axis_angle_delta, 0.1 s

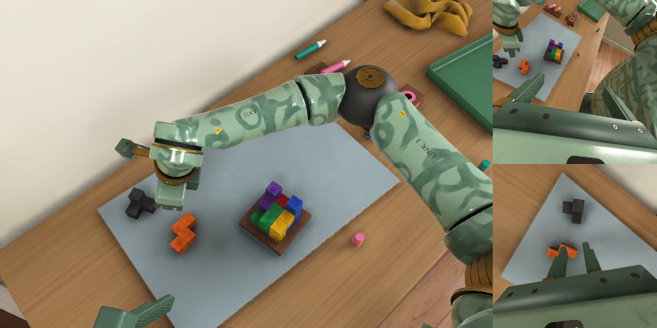R 605 -170 112, 24 6 -97, 50 -86 7, 29. L 357 20 347, -12 -73 -67, -99 7 11, 110. Base. Camera 266 57 848, 30 -42 -86, -83 -55 -2

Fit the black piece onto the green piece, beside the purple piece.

right position: 3.2 1.2 -0.9; rotation: 0.30 -0.27 -0.92 8.7
left position: 0.0 0.0 0.0; rotation: -0.89 -0.04 -0.45 0.1
base: 0.0 0.0 0.0
